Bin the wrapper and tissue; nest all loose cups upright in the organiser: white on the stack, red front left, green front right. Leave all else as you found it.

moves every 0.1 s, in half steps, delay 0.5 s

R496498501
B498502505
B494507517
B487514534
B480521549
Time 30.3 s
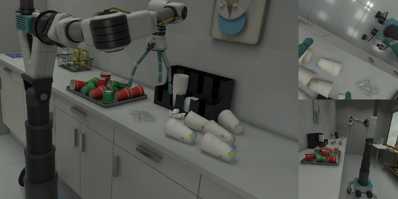C518 R510579535500600500433500574175t500404700i583548700m417548700e473521456

B475526561
R489492507 B473529569
B472529572
B472527570
B475524563
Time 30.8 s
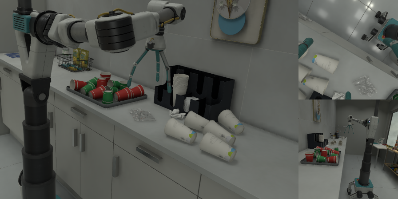C518 R508580543499600500428499570175t500404700i583548700m417548700e475521461

B480520551
B486514536
B493507518
B499506510
B504514514
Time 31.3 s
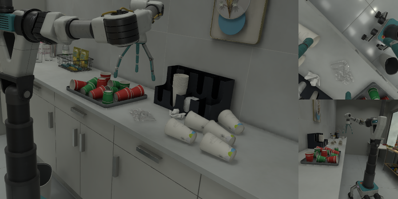C518 R488579577500600500414500550175t500404700i583548700m417548700e478521487

B507528527
B509542540
B511554551
B512561559
B513565563
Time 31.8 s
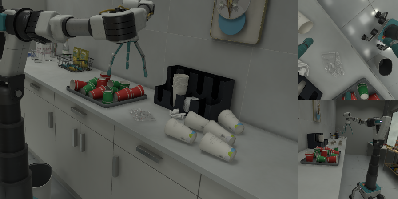C518 R480579587500600500409500542175t500404700i583548700m417548700e477520499

B512564564
B512561562
B511554556
B510546548
B507535537
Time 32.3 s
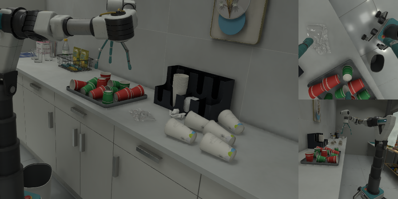C518 R453579623500600500403500526175t500404700i583548700m417548700e468521533

B505523525
B502510511
hold
hold
hold
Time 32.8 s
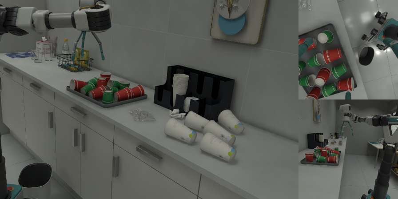C518 R414579660500600500400500506175t500404700i583548700m417548700e446521575

hold
hold
hold
hold
hold
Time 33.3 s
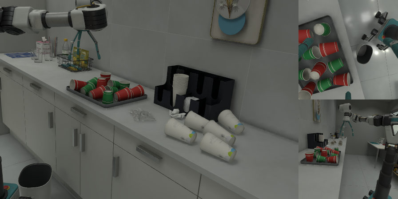C518 R411579664500600500400500504175t500404700i583548700m417548700e441520582

hold
hold
R511504493500498500500
R525512487500494500500t500503500i498499500m502499500
R552526474500486500500t500508500i493496500m507496500
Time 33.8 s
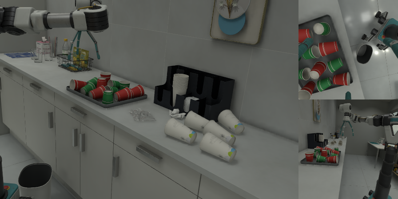C518 R409579664500600500400500503175t500404700i583548700m417548700e441521583

R576538462500480500500t500512500i490494500m510494500
R605552450500474500500t500511500i490495500m510494500
R623560443500470500500t500511500i491495500m510495500e471468414
R635566440502468499500t500511500i491495500m510495500e472480425
R638568437502466499500t500511500i491494500m509495500e476492439
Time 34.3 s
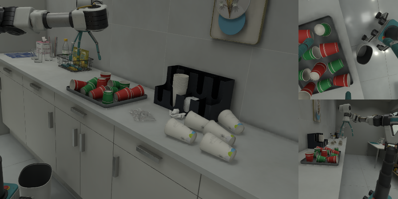C518 R412580663500600500400500502175t500406700i582547700m418547700e440520581

R640570437501466498500t500510500i491494500m509494500
R640570437501466498500t500503500i496498500m504497500
R640570437501466498500t500508501i490494501m511494501
R638570437501466498500t500502500i498499500m501499500e499518489
R638568437501466498500t500505500i494497500m505497500
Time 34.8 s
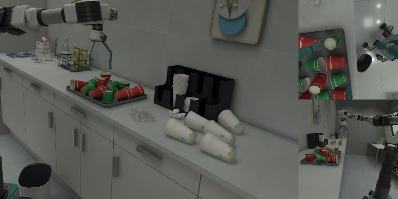C518 R435592654499600500402499483137t500426700i565538700m436538700e436514566

R637568439501466498500t500498499i503502499m497502499
R639570439501466498500
R637568441501466496500
R625564443501468496500e522542540
R611554450499472496500e521546542
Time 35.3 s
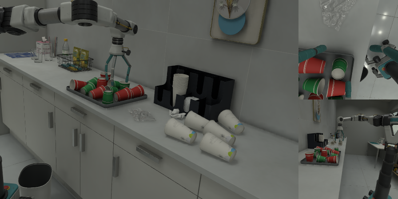C518 R464607641499600500408499460115t500436700i555532700m445531700e433513559

R584540462499478498500m499500500e516540538
R558526473499486498500
R531514486501492498500
R512504493501496498500
R501498498
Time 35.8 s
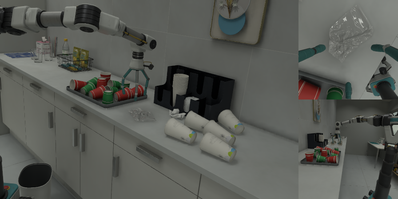C518 R492621628499600500420499440119t500434699i557533699m444533699e435519562

hold
hold
hold
hold
R492496500
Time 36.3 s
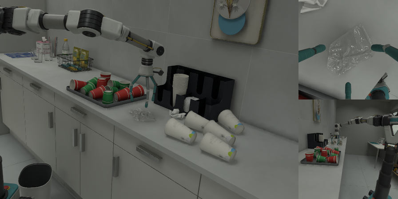C518 R502626624500600500426500433119t500434699i557533699m443533699e437524567

hold
R492494500
R494496500
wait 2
R496508501t500505500i496497500m505498500
R496522501
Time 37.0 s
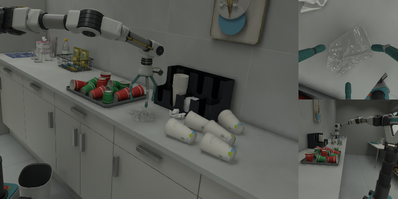C518 R502626624500600500426500433119t500434699i557533699m443533699e437524566

R498542501t500505500i495497500m505498500
R498558499t500505500i495498500m504497500
R498568499t500505500i495498500m504497500
R496570499t500505500i494497500m506496500
R496562501t500501500i498499500m501499500
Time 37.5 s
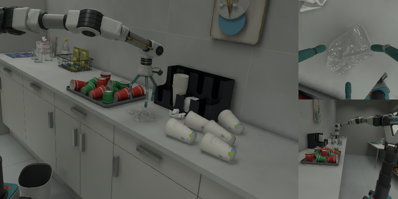C518 R501627624500600500426500433114t500437699i555532699m445532699e437524566

R496550499
R496536501
R496522499i501500500
R494512498
hold
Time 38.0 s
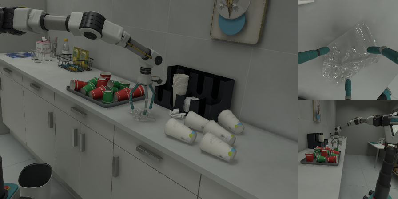C518 R502640624500600500426500433097t500445699i547528699m453527699e439527570

hold
Rt500503500i497499500m503499500
Rt500505500i495498500m505497500
Rt500505500
Rt500505501i495497501m505497501
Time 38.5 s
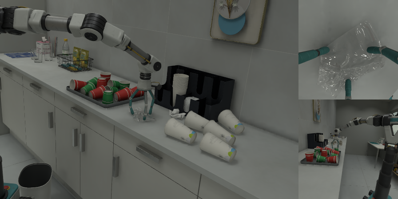C518 R502646624500600500426500433099t500444699i548528699m452528699e440529574

Rt500505500i495497501m505497501
Rt500505500
Rt500505500i495497500m505498500
Rt500505500m505498500
Rt500505500
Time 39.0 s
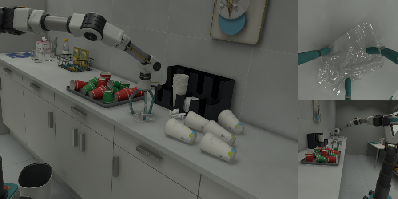C518 R502646624500600500426500433092t500448699i546527699m455526699e440529574

Rt500505500i496498500m504497500
Rt500505501i496498501
Rt500505500i496498501m504498501
Rt500505500i496497501m504498501
Rt500505500m504498501
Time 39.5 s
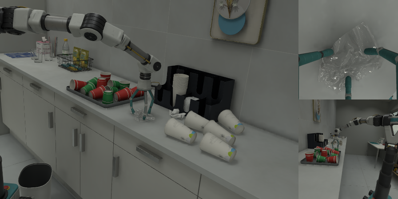C518 R502646624500600500426500433080t500455699i542524699m460523699e440529574

Rt500505500i496498500
Rt500505500i496498500m504498500
Rt500505500i496498500m504498500
Rt500505500i496498500
Rt500505500m504498500
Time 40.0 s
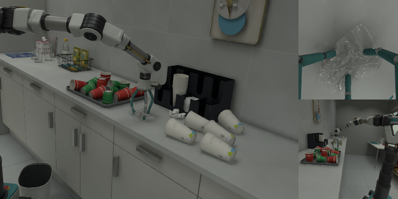C518 R502646624500600500426500433071t500462699i540523699m464520699e440529574

Rt500505500i496498500
Rt500505500i496498500m504498500
Rm503498501
Rt500504501i497498501m503498501
Rt500504501i497498501m503498501
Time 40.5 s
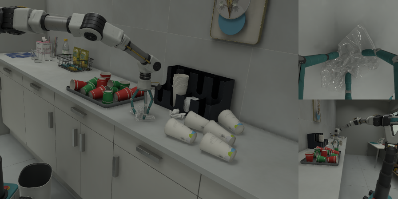C518 R502646624500600500426500433060t500469699i536521699m469518699e440529574

Rt500505500i496498500m504498500
Rt500506500i496497500m504497500
Rt500506500i496497500m504498500
Rt500505500i496498500m503498500
Rt500505500i496498500m503498500
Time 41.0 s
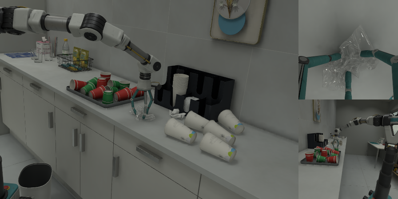C518 R502646624500600500426500433049t500475700i532519699m473516699e440529574

Rt500505500m503498500
Rt500504500i497498500
Rt500504501i497498501m503498501
Rt500504501m503498501
Rt500504501i497498501m503498501
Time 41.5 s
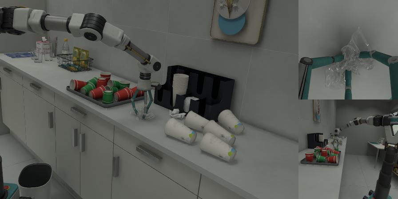C518 R502646624500600501426501433036t500483699i527516699m479512699e440529574

R494506498t500505500i496498500m504498500
Rt500506500i496497500m504498500
Rt500505500i496497500m504498500
Rt500505500i496498500m504498500
Rt500505500i496498500m504498500
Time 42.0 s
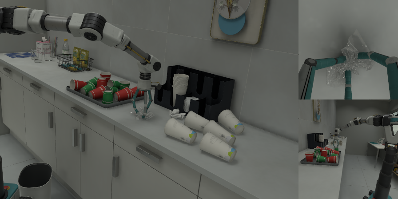C518 R502645624500600500426501433024t500490700i523513699m483509699e440529574

Ri496498500
Rm503498500
Ri497498500
Ri497498500m504497500
Ri497498500
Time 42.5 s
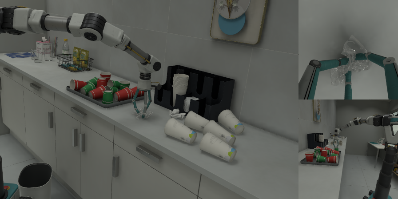C518 R502646624500600500426500433010t500499699i518510699m489506699e440529574

Ri496498500m500499500
hold
Rt500501500i496498500
Ri496498500
hold
Ri495497500
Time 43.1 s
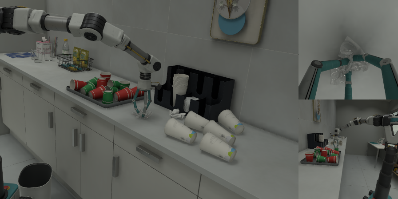C518 R502645624500600501426500433005t500500700i512507699m490506700e440529574

Rt500502499i498499499m501499499
Rt500507497i491495497m508495497
Rt500512495i485492494m514491494
Rt500514494i482489493m517489493
R494504498
R494498498t500514494
R494486498
R494466498
R494440500e496494484
R494410500e494488477
R496390501
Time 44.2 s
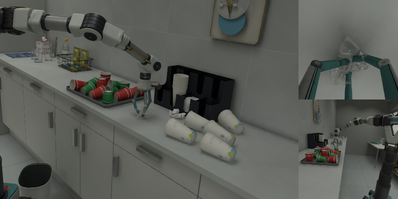C518 R502646624500600500426500433003t500501699i510506699m490506699e440529574

R496378499
R496378499
R496396499
R496422499
R496454499
